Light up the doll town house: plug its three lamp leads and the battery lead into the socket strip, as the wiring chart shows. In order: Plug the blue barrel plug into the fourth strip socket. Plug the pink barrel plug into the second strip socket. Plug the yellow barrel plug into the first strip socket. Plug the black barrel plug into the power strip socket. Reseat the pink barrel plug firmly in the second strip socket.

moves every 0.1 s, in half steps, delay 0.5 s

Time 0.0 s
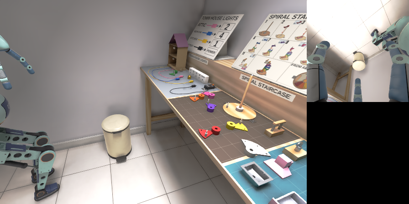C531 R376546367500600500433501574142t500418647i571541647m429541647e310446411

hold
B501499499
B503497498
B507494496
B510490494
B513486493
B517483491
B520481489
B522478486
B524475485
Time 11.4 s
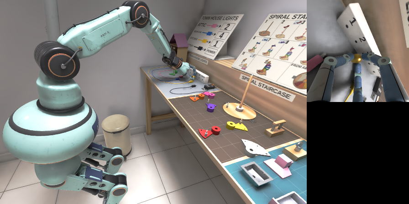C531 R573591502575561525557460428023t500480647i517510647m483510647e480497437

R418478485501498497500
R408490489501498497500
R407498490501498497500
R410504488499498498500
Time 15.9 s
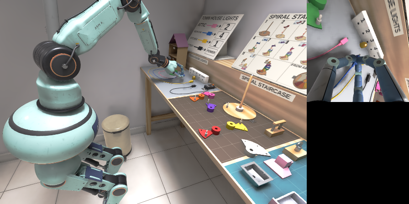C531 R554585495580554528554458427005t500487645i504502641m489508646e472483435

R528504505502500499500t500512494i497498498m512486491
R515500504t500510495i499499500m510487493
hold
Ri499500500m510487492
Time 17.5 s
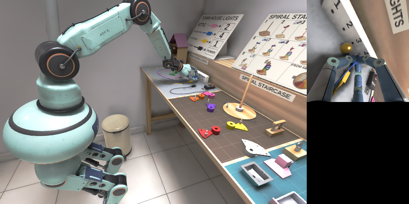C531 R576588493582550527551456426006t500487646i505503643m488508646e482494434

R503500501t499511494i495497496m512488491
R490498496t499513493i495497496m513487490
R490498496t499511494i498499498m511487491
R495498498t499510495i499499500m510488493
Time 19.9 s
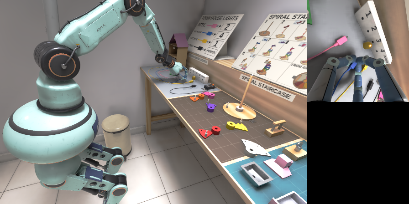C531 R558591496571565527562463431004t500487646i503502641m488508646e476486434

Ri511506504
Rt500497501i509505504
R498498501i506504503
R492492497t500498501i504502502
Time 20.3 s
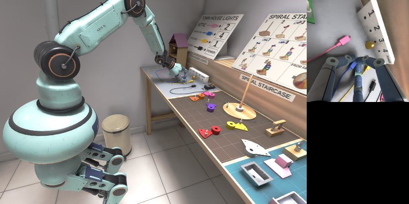C531 R557592496570565528562463430008t500484646i504502641m486509646e476487435

R484484494t500498501
R473480488501500493500t500499500
R460482482503500488500
R449486478503500488500t500501500
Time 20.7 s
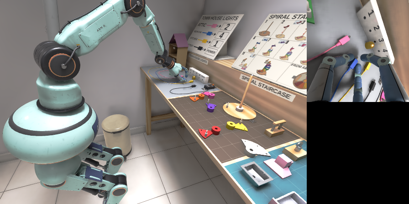C531 R557592496570565528562463430022t500480646i515509645m482511646e476486435

R448488479503500488500
R466494486
R490498496
hold
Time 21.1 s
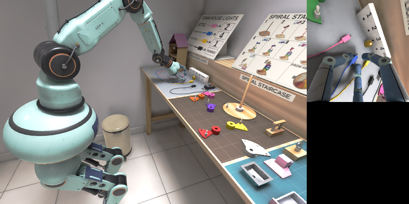C531 R553588494572563528561462430026t500478647i517510646m482511646e474483434

hold
R520504507500494500500
R539508514500490500500
R543514514498490501500
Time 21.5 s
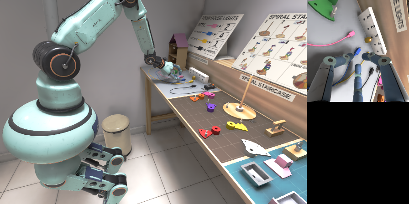C531 R544586491576557530558459430025t500479647i517510646m482511646e470478433

R536516513500492500500
R523520508
R513520505t500501500
R506518504t500505498i495497498m504497498
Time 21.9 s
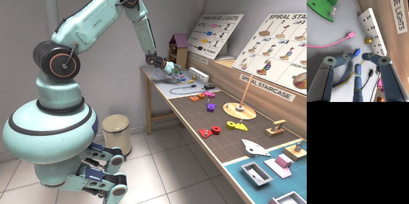C531 R547587492576557532560459431025t500479647i517510646m482511646e470479433

R501510502t500502500i499499500m502498500
Rt500504499i494497498m505497498
Rt500507497i491495495m509495496
Rt500508497i489494495m510494495
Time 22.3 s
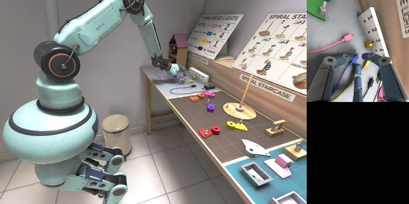C531 R554591494574557535563459434025t500479647i517510646m482511646e475484433

Rt500513493i484491490m516490490
Rt500513493i487492492m516488490
R500494500t500510495i494497497m511490493
R500486500t500512494i493496495m514488490
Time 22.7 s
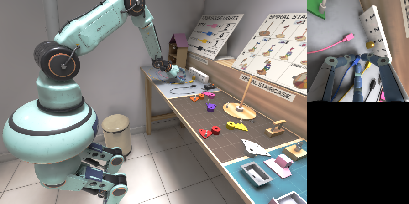C531 R554592495574557535563459434016t500484646i514508645m486509645e476486434

R500472500t500515492i490495493m517486487
R500454500
R500456500m517485487
R500478500
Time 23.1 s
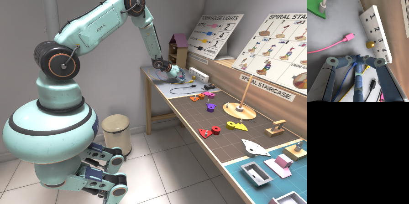C531 R554592495574557535563459434004t500487644i504502640m489508644e476486434

hold
hold
R525508492502506495500
R548514484503512488500i491495494m517484487
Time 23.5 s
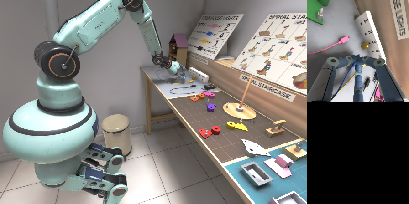C531 R554585495574557535563459434004t500488644i503502640m489508644e474482432

R558518482504514485500
R555516485504514485500t500516491i490494493m518483485
R550514494505512487500t500518489i487493490m521481482
R543512503504510490500t500521487i485491487m524480479
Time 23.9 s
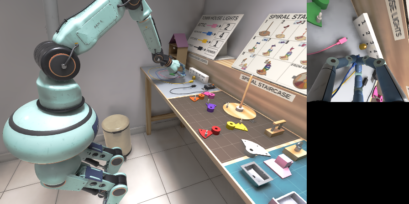C531 R555584495575557535562459434003t500488644i503502640m489508644e473480431

R535510507t500522485i484491486m525479477
R525504507t500520487i487493489m522480480
R512500503t500517490i490495493m519482484
Rt500514492i493496496m516483487
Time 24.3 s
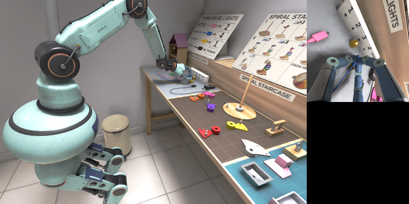C531 R567587491583548528551455426003t500488644i502502640m489508644e478488433

R500500500i493496495m516483486
Rm516482486
hold
R503498501501498497500
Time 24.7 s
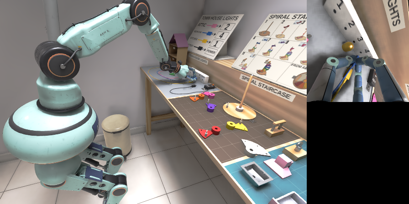C531 R574588492586545526547454424003t500488644i502501639m489507644e481494435

R507498501502496495500t499515491i494497496
R509500501502496495500
R508500503
R508498503
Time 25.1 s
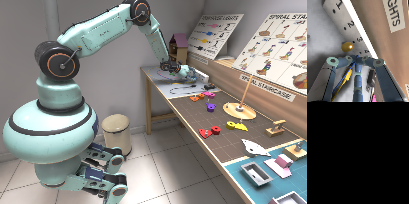C531 R574588492586545526547454424003t500487644i502501640m489507644e481495435

R508498503
Rt499516491
Rt499518490i493497496m518481484
Rt499520487i491495493m521480480
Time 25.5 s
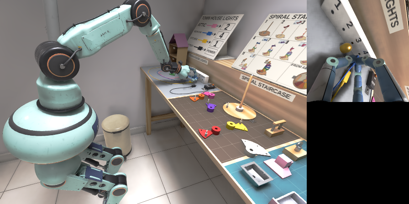C531 R576588492586542528547454425003t500487644i502501640m489507644e482496435

Rt499523485i488494490m524479477
Rt499524484i487493489m525478476
R503502501500498500500t499524484i487493490
R507504501499496498500t499524484
R512504503
R518504506502498499500
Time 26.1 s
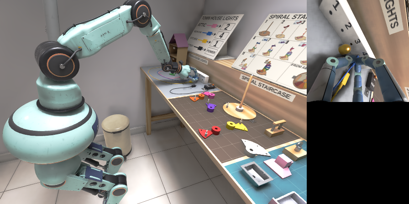C531 R576588493586542528547454425003t500487644i502501640m488506644e482496435

R523504508t499524484i488494491m525477475
R523506508
R510504504
R500502500t500522486i484491486m528484478
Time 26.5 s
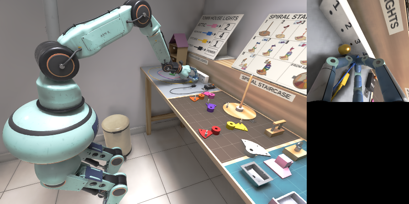C531 R577588493586541529548453426002t500487644i501501639m488507644e483497434

R497502499
hold
hold
Rt500515492i489493491m518487487
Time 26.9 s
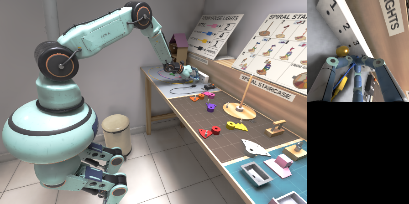C531 R579588493586541530548454426002t500488644i501501639m488506644e484498434

Rt500505497i496498497m507495496
R499500498t500499500i501500500m499500500
R496496495t500497500i503502500m497501500
R488494492
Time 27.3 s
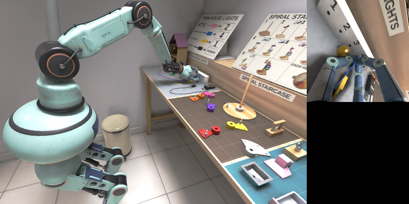C531 R578588493586541531548454425002t500488644i501501639m489508644e483497434

R478492490498500501500
R468486492497500503500m501500500
R458482494499500507500t500499500i505503503m499500501
R445482504498500510500t500497501i509505505m497501502
R438484518496500510500t500496502i510506506m496501502
R432488534495502513500i509505505
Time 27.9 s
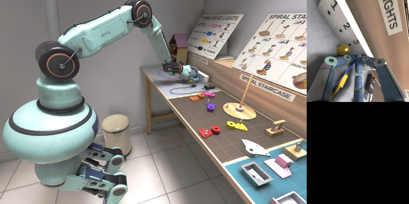C531 R577588492586541531548454426008t500484645i503502639m487509644e483496434

R429492543495502513500t500498501m498501501
R430498545497500512500i504502502m498501501
R434506543497500512500t500499500i502501500
R443518540498500510500
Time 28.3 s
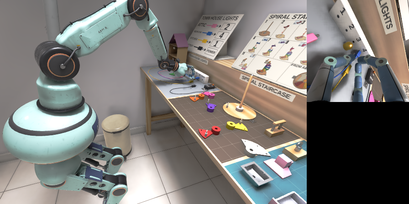C531 R568584492584545530551455426013t500483645i508505642m486509645e479488433

R455522532498500505500i501500500
R473514518
hold
R500500500
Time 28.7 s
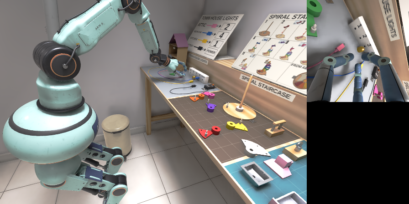C531 R553583500580553528554458427024t500480646i517510646m483510646e471483437

hold
R503502503
R521502508
R536506513
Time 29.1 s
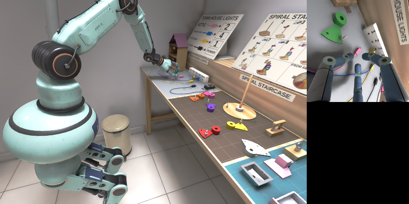C531 R543586507577557527556459428025t500479646i518510646m482511647e467484441

R539512514
R533514512
R523520508
R513522505m500499500
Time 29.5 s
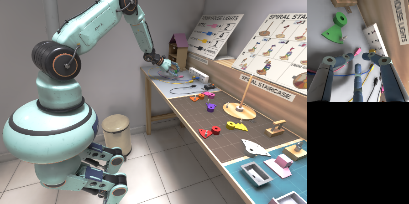C531 R543586507577558527556459428026t500479646i518510647m482511647e467484441

R505516502t500504498i494497497m506496497
R503508501t500502500i498499500m502499500
Rt500505499i493496497m507496497
R500502500t500510496i487493493m513493493
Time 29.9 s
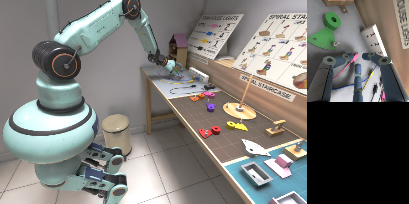C531 R551589510577558527556459428026t500479646i518510647m482511647e470490442

Rt500514493i482489489m518489489
Rt500519489i478487484m523486483
R500498500t500519489i484491488m521484484
R500492500t500514493i491495495m516486489
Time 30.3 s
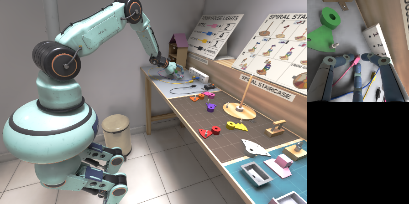C531 R553592510577558527556459428019t500482645i515509645m485508645e472493444

R500480500t500514492i493497496m515485488
R500462500
R500452500m515484487
R500468500
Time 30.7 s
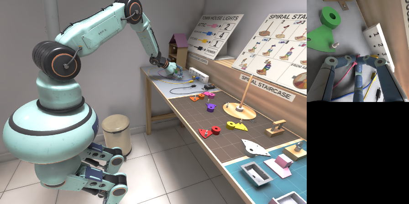C531 R553592510577557527556459428004t500486644i504502639m491508643e472493444

R500488500
Ri493498496m514483487
hold
R504502498501500497500
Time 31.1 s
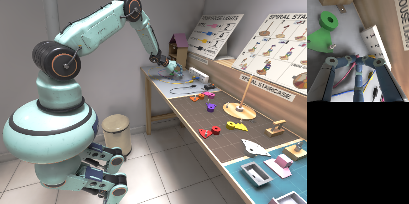C531 R553588510577557527556459428002t500486644i502501639m491508644e471490442

R524512494504502490500t500515492i494498497m514482487
R546524491507506482500
R553524497508506479500t500516491i492497496m515480485
R550520505507504480500
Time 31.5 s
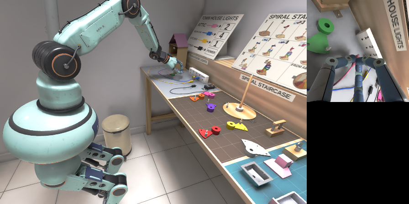C531 R553583510577558527556459428002t500486644i502501639m491508644e470487441

R539510510503502488500t500519488i490497493m518479482
R527504508t500522486i488495491m521478479
R515500504t500521487i489496492m520478480
Rt500516491i496500498m514480486
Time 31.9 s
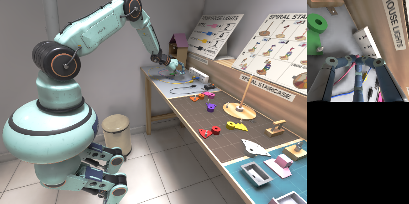C531 R558586509582551527551457426002t500486644i502500639m491507644e472492442

hold
Ri496501498
hold
R504498500500498500500
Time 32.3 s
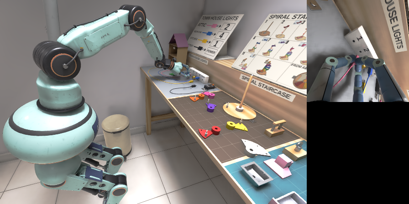C531 R567588510586543526546455423002t500486644i501500639m490507644e476501444

R507496501501496502500
R510498502t500517490i497501499m514479485
R510500502
R510500502
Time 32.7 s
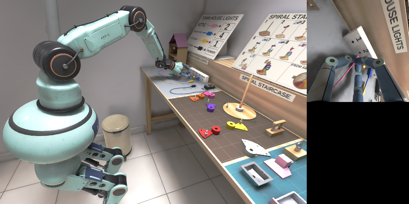C531 R568588511587542527546455423002t500486644i501500639m490507644e476501444

R510500502t500518489m515478484
R512502503t500519488i496500498m515477483
R518502506t500521486i493498496m518476480
R521502508t499524484i491497494m521475476
